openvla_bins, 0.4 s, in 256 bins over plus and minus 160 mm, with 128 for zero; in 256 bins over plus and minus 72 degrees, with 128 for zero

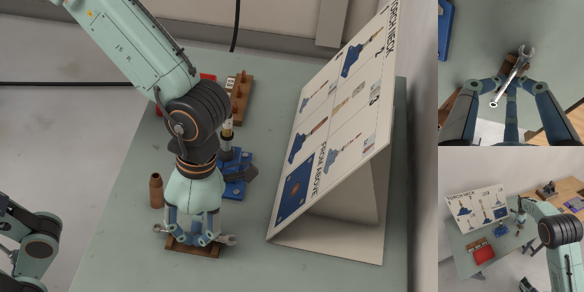R -41 145 1131, -4 77 64, -20 62 -76, 5, tips 0 -17 147, 6 4 146, -5 4 146. Camera 907, 4 -73 -68

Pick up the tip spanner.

128 96 104 129 132 130 36 128 131 126 124 126 123 132 126 123
